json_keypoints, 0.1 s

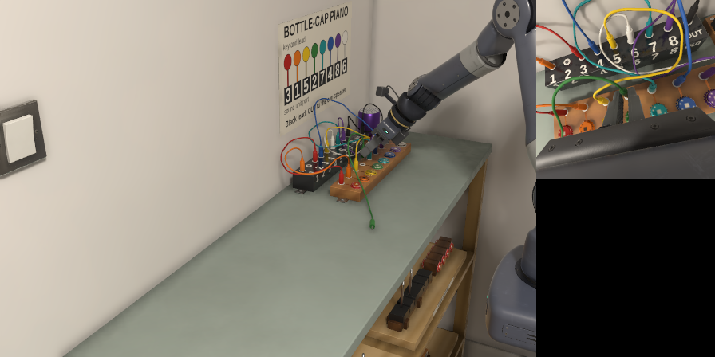R 560 -230 887, 64 -1 -77, -1 -100 0, 11. Base. Camera 30 1211 1467, 46 -80 -40, -87 -49 -2
{"arm": {"points": [483.5, -228.4, 979.5, 560.3, -214.6, 887.0, 559.8, -245.3, 887.1]}, "base": [0.0, 0.0, 0.000]}

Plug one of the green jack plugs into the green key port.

{"arm": {"points": [484.0, -228.5, 972.9, 560.7, -220.0, 880.5, 560.4, -240.0, 880.6]}, "base": [0.2, -0.2, 0.000]}
